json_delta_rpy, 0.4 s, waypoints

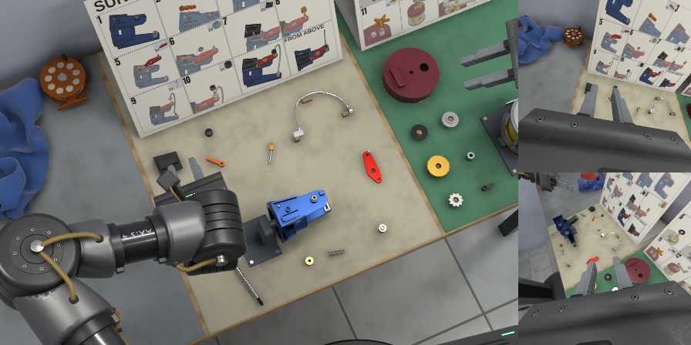R 538 -311 237, 26 75 -61, 95 -30 4, 30. L 572 173 171, 80 -4 -60, 0 -100 7, 25. Base. Camera 152 192 1372, 29 -10 -95, -36 -93 -1

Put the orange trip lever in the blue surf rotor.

{"right": {"position": {"x": 26.6, "y": -17.5, "z": -23.1}, "rotation": {"roll": -6.1, "pitch": 4.2, "yaw": -2.6}}, "left": {"position": {"x": 24.2, "y": -58.2, "z": -81.6}, "rotation": {"roll": 2.4, "pitch": 14.8, "yaw": 21.7}}, "base": {"forward": -0.2, "left": 0.0, "turn_left": 0.0}}
